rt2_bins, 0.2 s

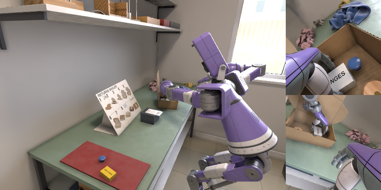R 351 -390 950, 0 1 -100, 100 8 0, 59, tips 15 10 124, 21 84 125, 4 84 125, -12 84 122. L 631 -227 822, 7 -3 -100, -55 83 -7, 47, tips 15 -13 124, 24 -75 126, 6 -75 125, -11 -43 55. Base. Camera -183 1051 1410, 61 -71 -34, -75 -66 2

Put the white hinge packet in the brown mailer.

0 128 128 128 128 128 128 97 128 128 128 128 128 128 128 128 128 128 128 128 128 128 128 128 128 128 169 127 136 130 129 124 129 128 124 130 128 128 128 128 128 128
